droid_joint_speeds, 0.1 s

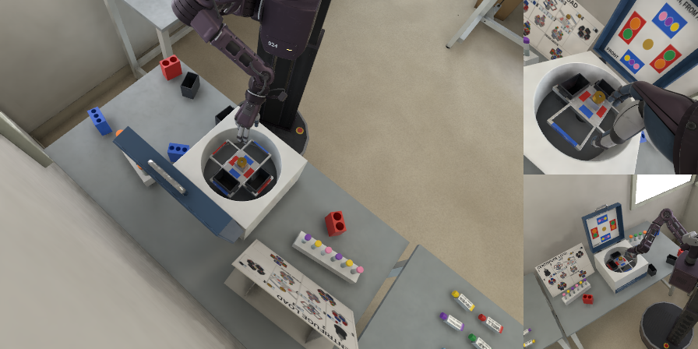R joints 124 16 -124 121 67 -67 127, 468 5 995, 6 10 -99, 97 -24 3, 65, tips 13 0 105, 20 78 105, 5 78 105, -8 34 55, -18 33 50. Torso joints 639. Base. Camera 997 127 1932, -39 -4 -92, -31 95 10

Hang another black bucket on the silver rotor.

[0.11, 0.74, -0.26, 0.57, -0.59, 0.40, -0.64, 0.20, 0.000, 0.000, 0.000, 0.000, 0.000, 0.000, 0.000, 0.000, 0.000, 0.000, 0.000, 0.000, 0.000, 0.000, 0.000, 0.000, 0.000, 0.000, 0.00]
